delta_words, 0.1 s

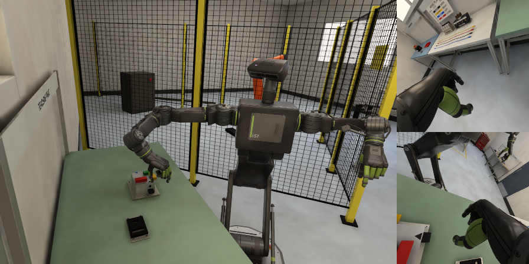R -138 554 911, 0 100 0, 100 0 5, 34, tips 15 13 125, 15 81 126, 7 43 74, -10 40 66, -21 39 59. L 666 446 809, 0 100 1, 40 -1 92, 36, tips 15 -12 124, 15 -82 126, 7 -43 74, -10 -40 66, -22 -39 60. Base. Camera 680, 2 33 94, 100 -5 0

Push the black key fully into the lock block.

R right 19 up 22 near 5 cw 14t500501500i500500500r500500500l500500499 L right 0 tipaway 0 open 1t500500500i500499500m500500500r500500500l500500499
